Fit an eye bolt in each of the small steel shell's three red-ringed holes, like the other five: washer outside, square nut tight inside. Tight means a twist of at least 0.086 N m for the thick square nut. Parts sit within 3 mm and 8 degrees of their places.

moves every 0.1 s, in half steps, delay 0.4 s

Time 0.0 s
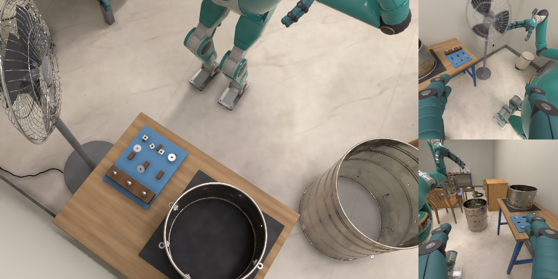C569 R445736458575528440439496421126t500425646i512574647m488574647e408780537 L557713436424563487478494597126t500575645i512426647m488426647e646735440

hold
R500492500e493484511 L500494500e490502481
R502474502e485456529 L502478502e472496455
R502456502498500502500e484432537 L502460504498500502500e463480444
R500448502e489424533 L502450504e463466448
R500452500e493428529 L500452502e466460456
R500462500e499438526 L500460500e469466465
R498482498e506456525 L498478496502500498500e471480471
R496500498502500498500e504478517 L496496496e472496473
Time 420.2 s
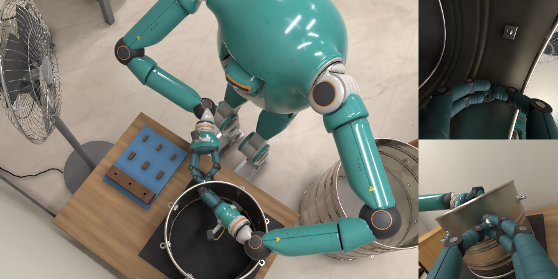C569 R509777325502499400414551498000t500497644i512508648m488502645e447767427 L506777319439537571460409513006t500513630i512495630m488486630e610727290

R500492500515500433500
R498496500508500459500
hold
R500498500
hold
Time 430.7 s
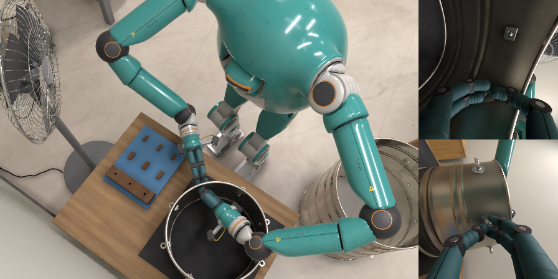C569 R506778325523488403476403507000t500496645i512507647m488502644e440743413 L506777318439537571460409513005t500513629i512495630m488486631e610727290

R506498501515500429500
R504498500515500431500e506528517
R506496501515500431500
R504496500515500431500 L500500504
R504494500515500431500e504522518 L500500504
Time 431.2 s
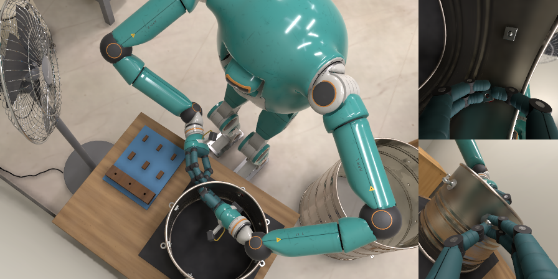C569 R507778325516490402427432495000t500496645i512507647m488502644e441749417 L506777318439537571460409513005t500513629i512495630m488486631e610727290

R504494500515500431500
R502494498515500431500
R502496500515498431500
R502494500515498431500e502518518
R502494500515500431500i500485493
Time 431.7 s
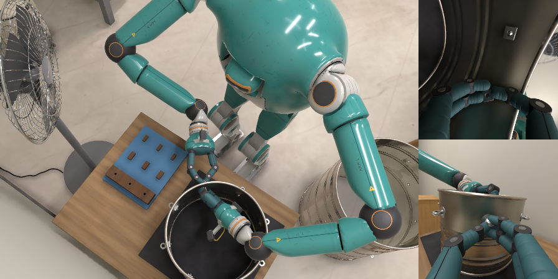C569 R508778325511497401401498489000t500496645i512507648m488502644e442758423 L506777318439537570460409513005t500513629i512495630m488486631e610727290

R502494500517500431500
R500494500517500433500
R500494500515500433500
R500496500515500431500
R500496500514500435500e506516519
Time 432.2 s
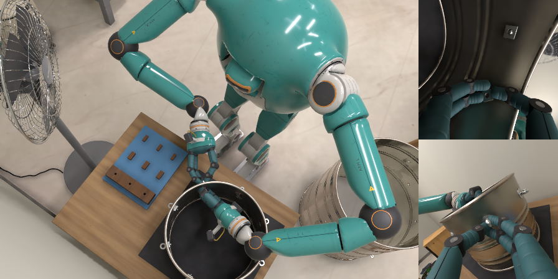C569 R509777325512505401420560494000t500497644i512508648m488502645e443764429 L506777319439537571460409513005t500513629i512495630m488486631e610727290

R500496500508500461500
Lt500499500m500504498
hold
hold
hold
